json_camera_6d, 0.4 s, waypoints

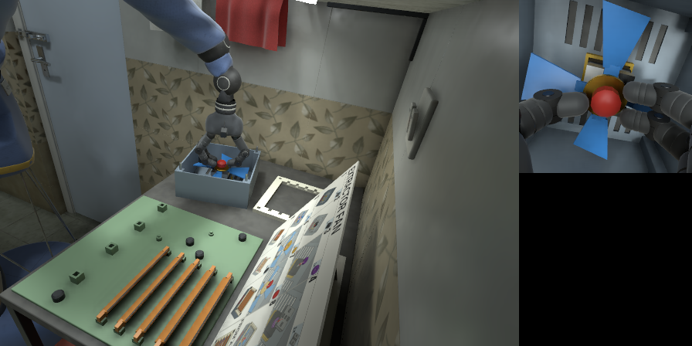R -121 -27 917, -12 86 50, -99 -10 -8, 31, tips 0 -28 159, 15 26 160, -15 26 160. Base. Camera 521, 11 -86 -50
{"arm": {"position": [-0.121, -0.027, 0.917], "rotation": [0.017, 0.502, -0.865, -0.992, -0.099, -0.077], "gripper": 0.031, "thumb": [0.000, -0.028, 0.159], "index": [0.015, 0.026, 0.160], "middle": [-0.015, 0.026, 0.160]}, "base": [0.000, 0.000, 0.000]}

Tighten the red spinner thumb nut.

{"arm": {"position": [-0.121, -0.026, 0.917], "rotation": [0.720, 0.419, -0.553, -0.683, 0.288, -0.671], "gripper": 0.031, "thumb": [0.000, -0.029, 0.159], "index": [0.015, 0.026, 0.160], "middle": [-0.015, 0.026, 0.160]}, "base": [0.000, 0.000, 0.000]}
